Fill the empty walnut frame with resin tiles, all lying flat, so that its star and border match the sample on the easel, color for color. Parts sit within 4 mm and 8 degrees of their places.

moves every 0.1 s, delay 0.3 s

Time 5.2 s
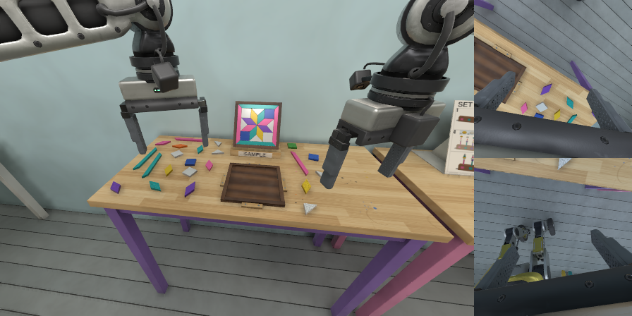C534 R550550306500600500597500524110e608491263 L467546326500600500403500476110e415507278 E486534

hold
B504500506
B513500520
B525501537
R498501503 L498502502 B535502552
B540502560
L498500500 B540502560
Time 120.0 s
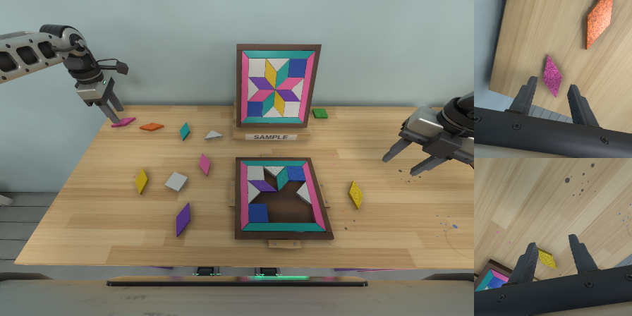C555 R594587303500600500578500437047e628530240 L400599360500600500517500402048e394532289 E500555

L500508500
L500504500
L500502500
hold
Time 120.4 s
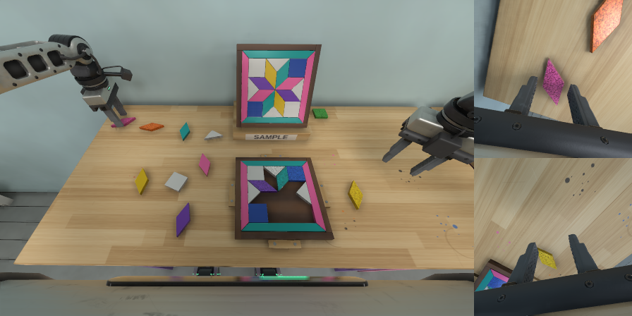C555 R594587303500600500578500437047e628530240 L400605360500600500517500402048e395535290 E500555

L500500500500501500471
hold
L500500500500500500500
hold
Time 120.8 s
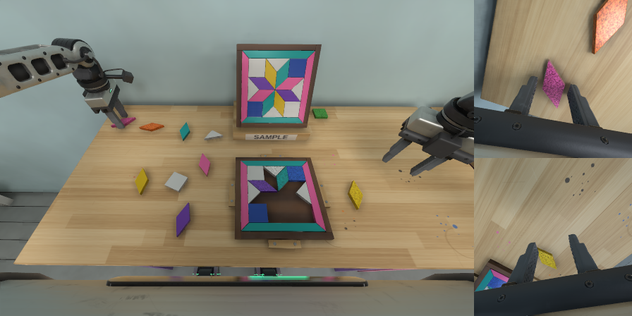C555 R594587303500600500578500437047e628530240 L400606360500600500517500401048e395535290 E500555

hold
hold
L500493500
L502486499
L508481495
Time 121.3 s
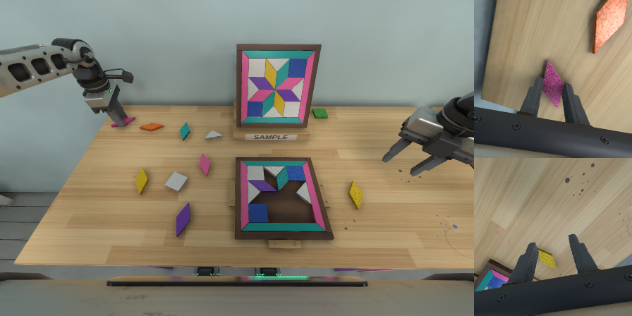C555 R594587303500600500578500437047e628530240 L400606360500600500517500401030e395535290 E500555

L517481490500501500500
L533486480500502500500
L547493472500502500500
L553498468499502500500
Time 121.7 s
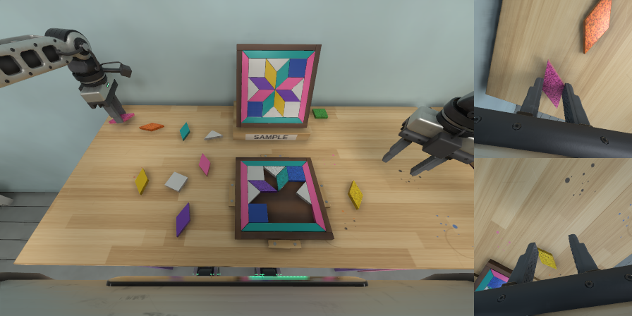C555 R594587303500600500578500437047e628530240 L404598358500600500516500401030e392531288 E500555

Re500500501 L556499466499502499500e498495498
L557500466499503499500e502495502
L558500465500503499500e507498507
L558501466500503499500e512500512
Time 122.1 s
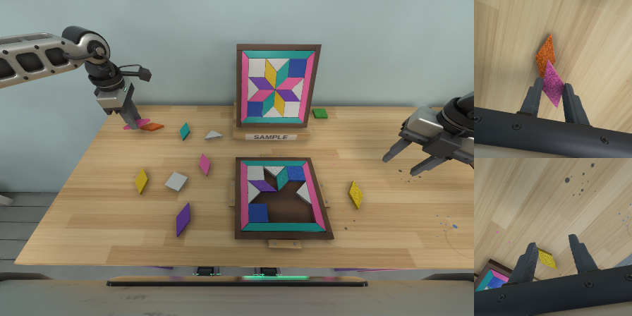C555 R594587303500600500578500437047e628530240 L426597345499600500513500401030e389529285 E500555

L558501466499503500500e517500516
L558500466499503500500e521500519
L557500466e526500521
L557500466500502499500
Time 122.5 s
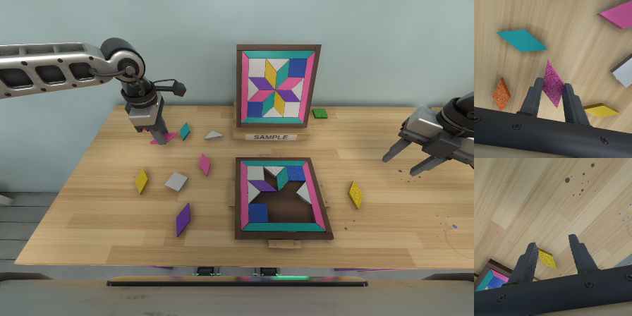C555 R594587303500600500578500437047e628530240 L451597330500600500508500400030e393529289 E500555

L557500466500503499500
L557500466499503500500
L557501466499503500500
L557502466500503500500
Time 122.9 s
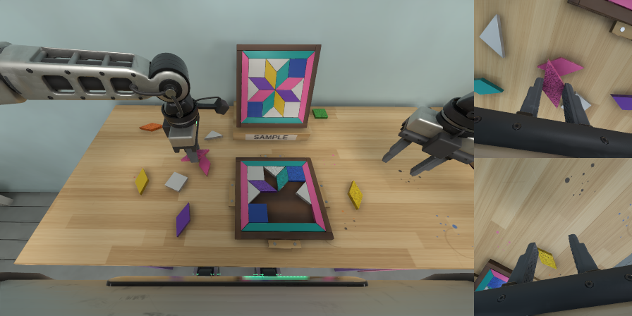C555 R594587303500600500578500437047e628530240 L477597314500600500505500400030e407529299 E500555

L556504466500503499500
L552506468500502499500
L545507472500502499500e549503504
L531505482e533501501
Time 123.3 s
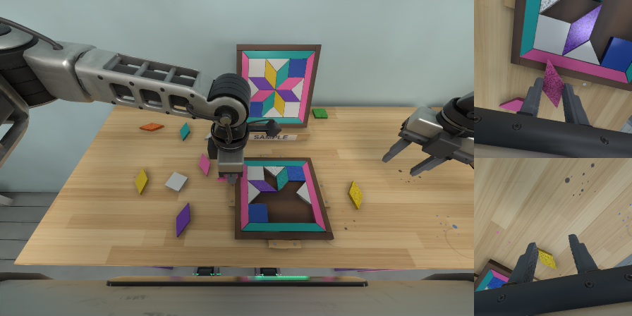C555 R594587303500600500578500437047e628530240 L501598299499600500500500400030e431532307 E500555

L516502491e519504499
L506501497e505501500
Le501499500
hold
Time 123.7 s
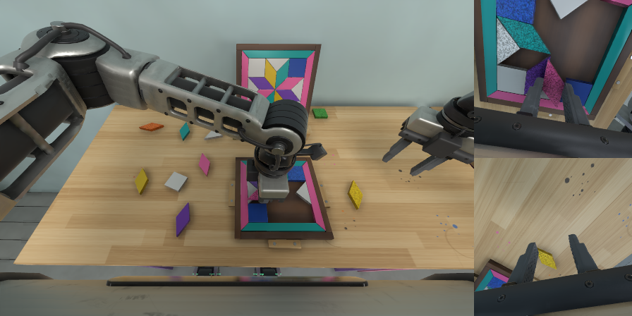C555 R594587303500600500578500437047e628530240 L516600291500600500498500400030e446533308 E500555

hold
hold
hold
L500501499
